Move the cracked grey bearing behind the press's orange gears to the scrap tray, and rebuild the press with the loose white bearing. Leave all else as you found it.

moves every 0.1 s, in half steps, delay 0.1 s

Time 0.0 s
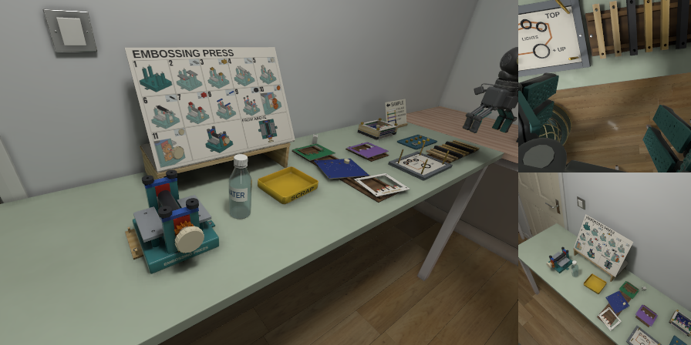C529 R701570476500600500599500515112e695492357

hold
R500482500500516500500
R500452500500540500500
R491424494500568500500
R477410484500592500500
R458420469500606500500
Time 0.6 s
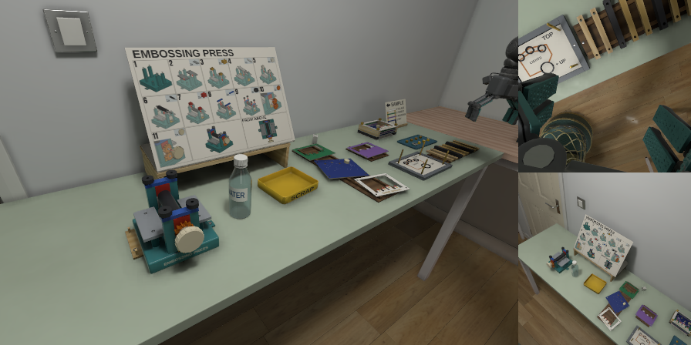C529 R700555475500600500594500467112e687489355

R437444452500608500500
R420468441500604498500
R414484436498598498500
R411494435498594500500
R413496434500594500500
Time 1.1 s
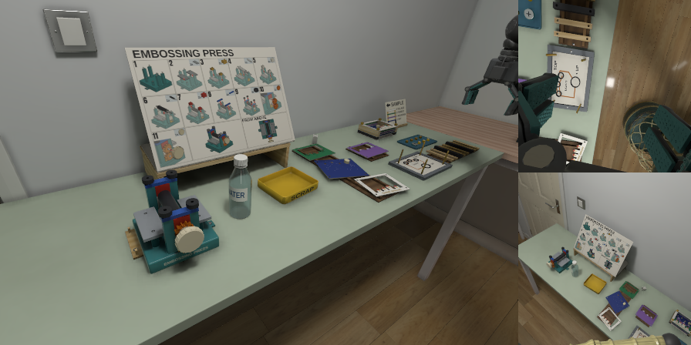C529 R679547459500600500526500403112e659480340

R414494436500590500500
R416496440498586500500e427488442
R423498443498582500500e477474439
R429496442498580502500e501468437
R425494442500578502500e508468440
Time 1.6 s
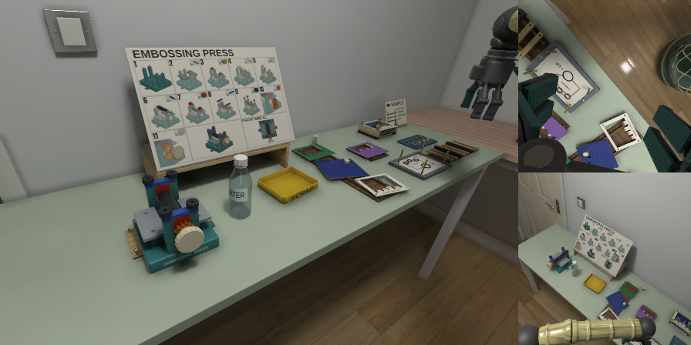C529 R657546442500600500447500415112e642474323

R428496450500570500500e505474448
R444498459498558500500e497484460
R470498477498534502500e498494480
Re503498493
R500500500
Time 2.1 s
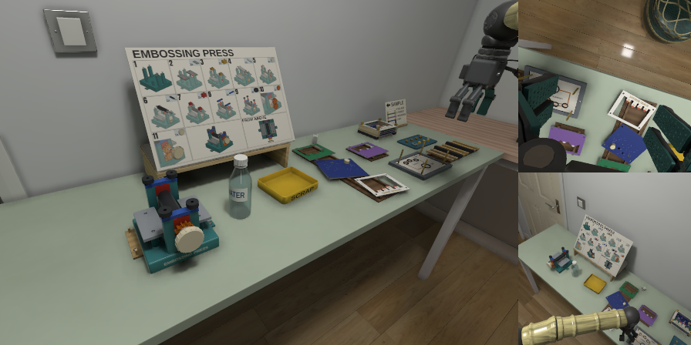C529 R645545434500600500417500445112e642471314

hold
hold
Re521494502
Re541488503
Re547486504
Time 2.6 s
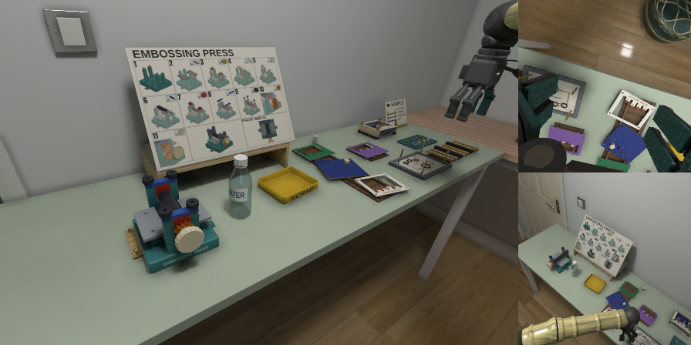C529 R645545434500600500417500444112e646469315

Re537490504
hold
hold
hold
B501500504
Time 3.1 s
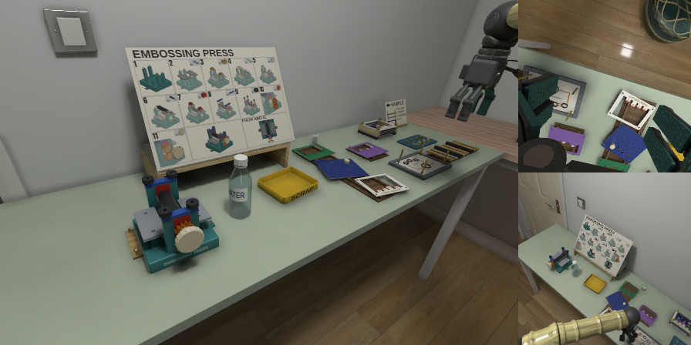C529 R645545434500600500417500444112e651468315

B503500512
B505500521
R496500501 B506500530
B508500538
B510500546
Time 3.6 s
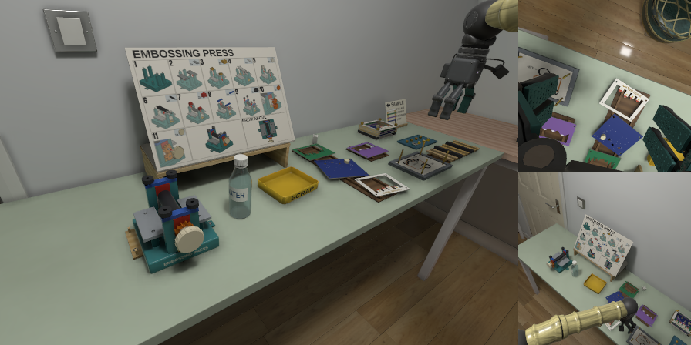C529 R627545437500600500422500437112e644468319

R496500501 B512501554
B513501560
R496500499 B514501565
B516501570
B517501575
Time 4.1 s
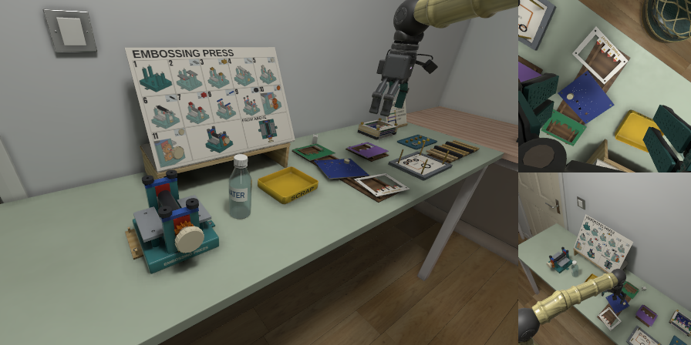C529 R580545439500600500439500421112e624468328

B517501579
R498498498 B518501581
B518501581
B518502581
B518502581
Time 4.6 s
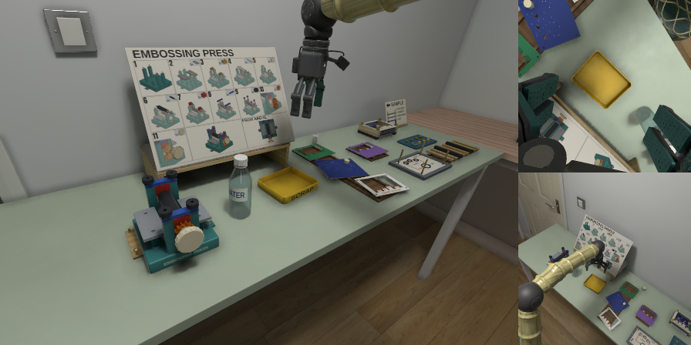C529 R520545424500600500466500406112e595468332

B517501577
B517501575
R502500500 B516501571
B515501567
B513501561
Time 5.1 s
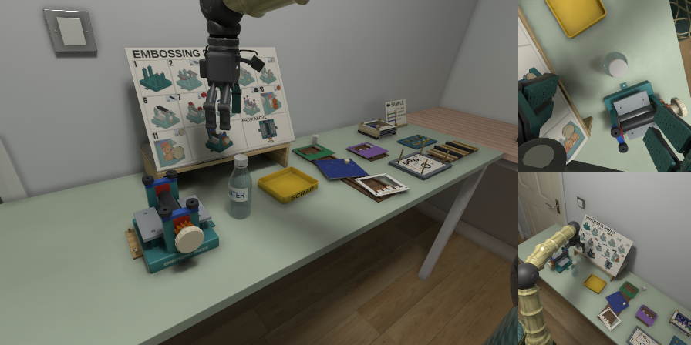C529 R471546395500600500493500400112e569468328

R502498500 B512501554
B511501547
R500500502 B508501538
B506501530
B505501522
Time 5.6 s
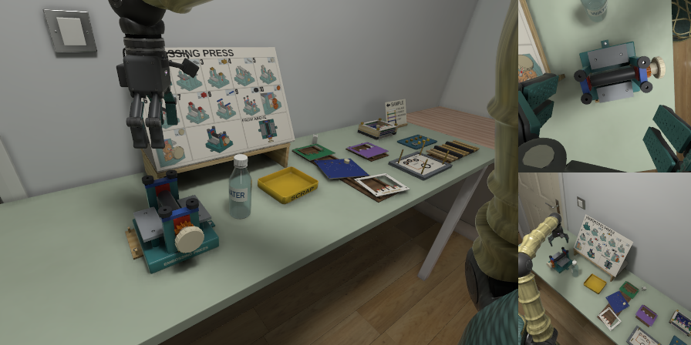C529 R447545373500600500510500400112e555468322

R502498502 B503501513
R502500502
hold
hold
hold
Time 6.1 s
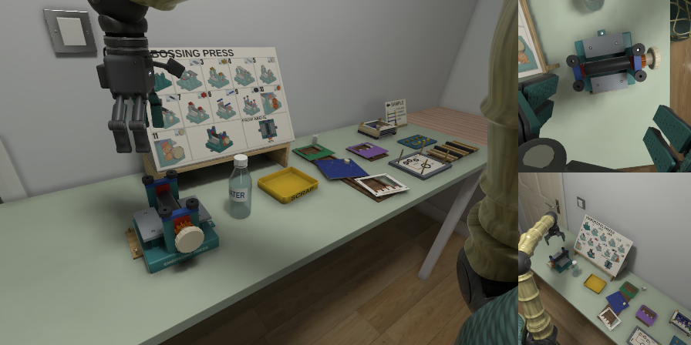C529 R445545370500600500512500401112e554468321

hold
hold
R517514493500500500460
R536530485500502500460
R553542478500502500460
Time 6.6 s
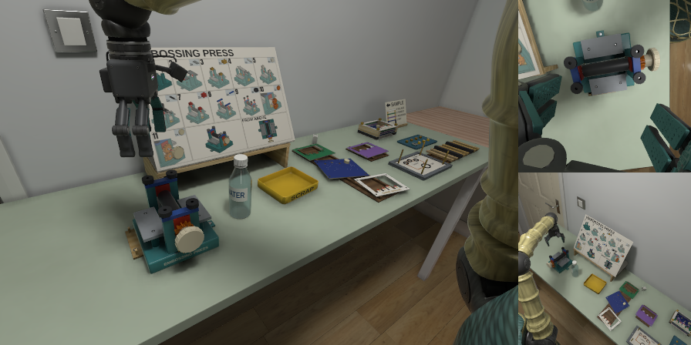C529 R449549368500600500511500401086e556467319

R563550477500502500460
R569556476500502500470
R567556476e542488474
R551552481e528492485
R532546488500502498500e513496492
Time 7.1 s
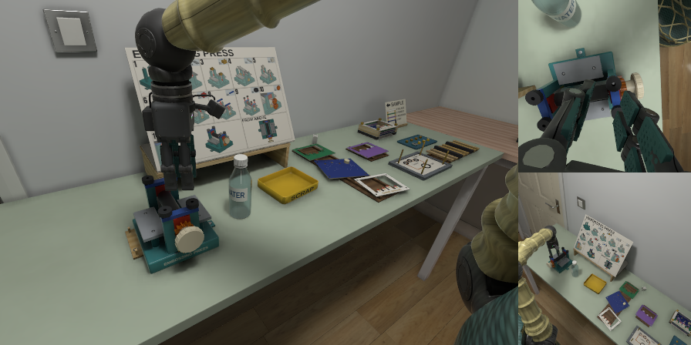C529 R465563362499600500510500401036e567464312

R515526493
hold
hold
R500500500
R500504500
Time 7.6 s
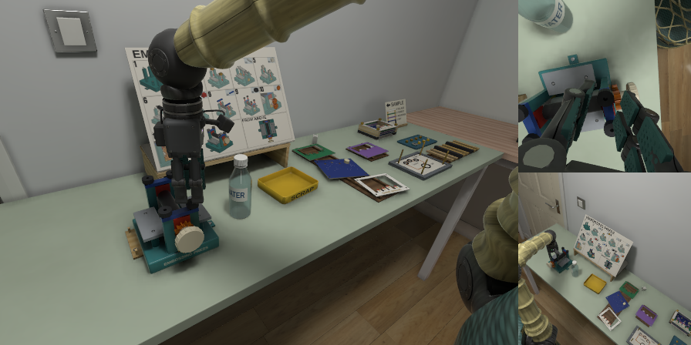C529 R467567361500600500509500400036e567464312

R502520500
R502534498
R500528498
R500512500502500500476
hold
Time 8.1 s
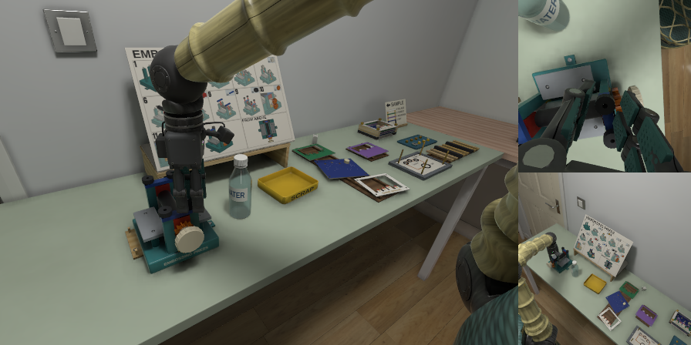C529 R467572361500600500509500400036e565464311

hold
hold
R500500500500490500500
R500500500500450500500
R500500500500406500500e534482600
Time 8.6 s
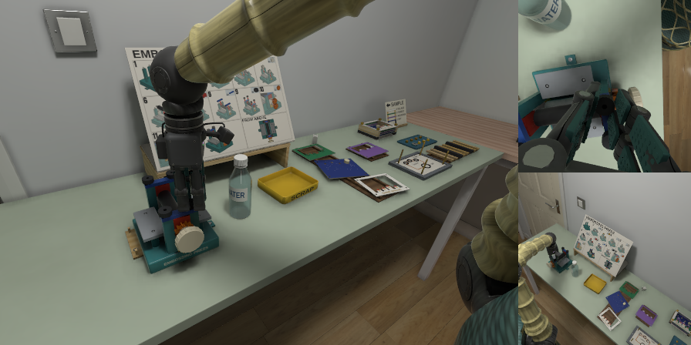C529 R468572361500600501525501403021e566463315

R500500502498384500500
R500500502498380500500
R500500500498380500500e532500633
R500500500498382498500
R500500500498382498500e521518632
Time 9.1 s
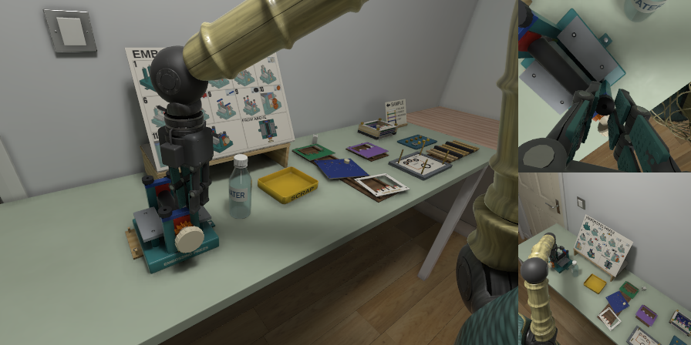C529 R467572361500600501598500479021e575462348

R500500500498382498500
R502500500498382498500e513534628
R502500500498384498500
R502500502498382498500e504548615
R502500502500380498500e500554612
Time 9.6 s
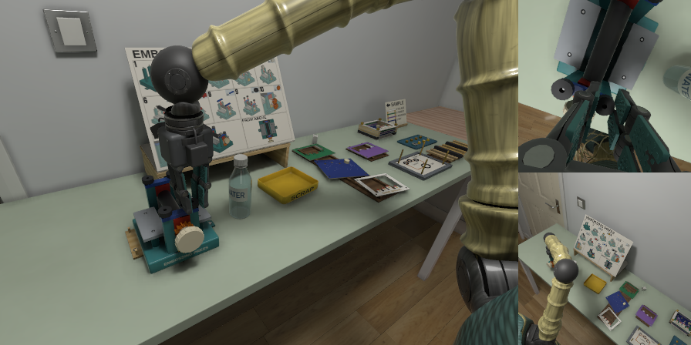C529 R467572361500600501561500579021e578471380

R502498502500382498500
R502498502500382498500e492558595
R502498502500382498500
R502498502500382498500
R502498502500384498500e486560571
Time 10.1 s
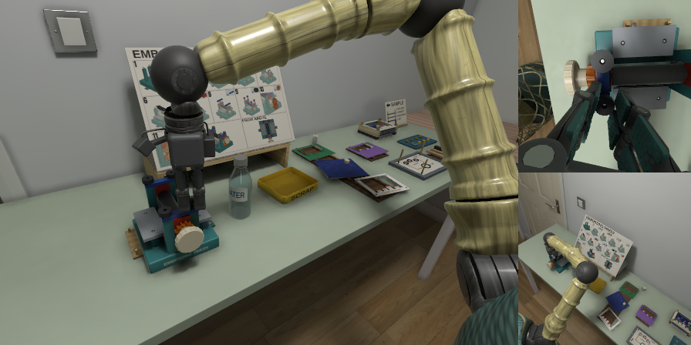C529 R467572361499600501455499589021e576486404

R502498502500386498500
R503498504500388498500
R503498504500388498500e484554549
R503498504500388498500
R503498504500388498500e483550540
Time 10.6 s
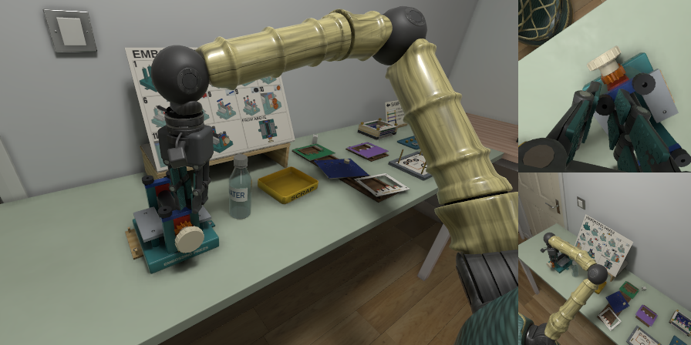C529 R467572361499600500400499503021e572501419

R502498502502390498500
R502498502502392500500e483544529
R502498502502392500500
R503498504502392498500
R503498504502392498500e484538523
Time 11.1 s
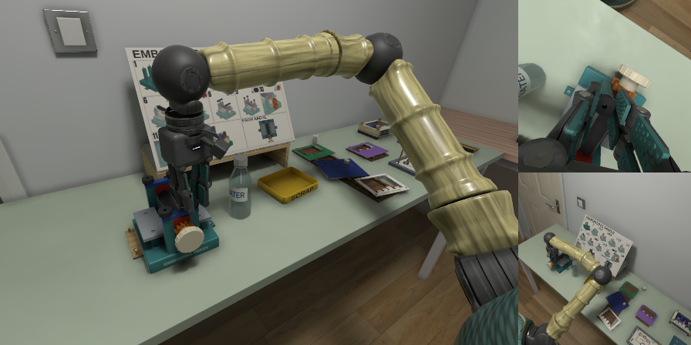C529 R467572361500600500446500416021e568513427

R502498502502392500500
R502498502500404500500
R502498502500442500500
R502498502502480498500
hold
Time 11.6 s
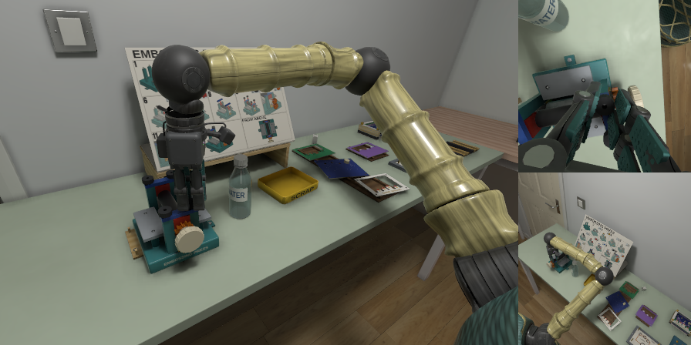C529 R467572361500600500510500401021e566519431

hold
R502498502500504500510
R502496502500514500500
R500496500502550498500e502486489
R497500494502586498500
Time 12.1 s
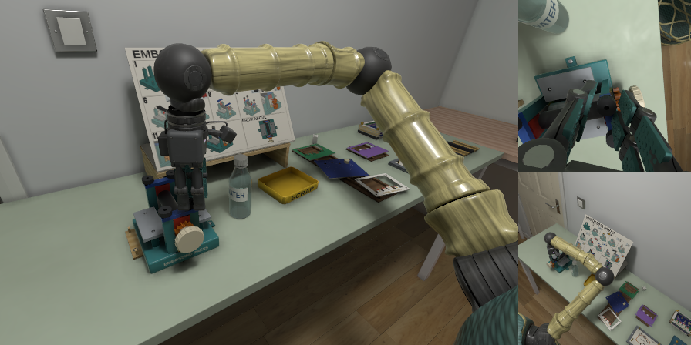C529 R468572362500600500494500400031e566518430

R497502494500604500500
R500498498500608500500e512460478
R502498498500608500500
R500500498500608500500e514460475
R502500498500608500500
